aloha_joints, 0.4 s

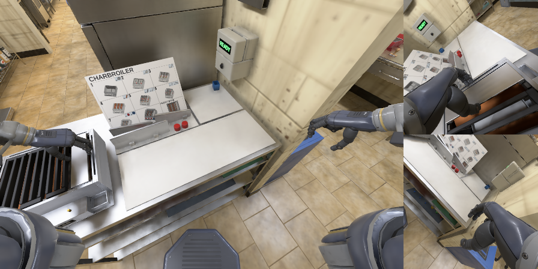R joints 82 59 -48 97 84 -102 -38, 403 -400 238, 0 0 -100, 76 65 0, 58, tips 15 11 125, 24 83 125, 6 84 125, -10 40 66, -21 39 59. L joints 82 61 -58 70 89 -102 -80, 402 468 145, 1 -2 -100, -45 89 -2, 55, tips 15 -13 124, 23 -83 125, 6 -82 125, -10 -40 66, -22 -39 59. Torso joints 672. Base. Head 0 52. Camera 108 1 646, 61 0 -79, 0 -100 0
[1.432, 1.060, -1.006, 1.218, 1.560, -1.783, -1.395, 0.57, 0.015, -0.013, 0.124, 0.023, -0.083, 0.125, 0.006, -0.082, 0.125, -0.010, -0.040, 0.066, -0.022, -0.039, 0.059, 1.438, 1.030, -0.836, 1.687, 1.461, -1.778, -0.664, 0.60, 0.015, 0.011, 0.125, 0.024, 0.083, 0.125, 0.006, 0.084, 0.125, -0.010, 0.040, 0.066, -0.021, 0.039, 0.059, 0.672, 0.000, 0.000, 0.000, 0.000, 0.908]

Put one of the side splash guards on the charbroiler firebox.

[1.387, 1.017, -0.991, 1.445, 1.471, -1.592, -0.980, 0.60, 0.015, -0.010, 0.124, 0.023, -0.083, 0.125, 0.006, -0.082, 0.126, -0.010, -0.040, 0.065, -0.021, -0.039, 0.059, 1.439, 1.027, -0.838, 1.687, 1.459, -1.776, -0.667, 0.60, 0.015, 0.011, 0.124, 0.024, 0.083, 0.125, 0.006, 0.083, 0.125, -0.010, 0.040, 0.066, -0.021, 0.039, 0.059, 0.673, 0.000, 0.000, 0.000, -0.001, 0.907]
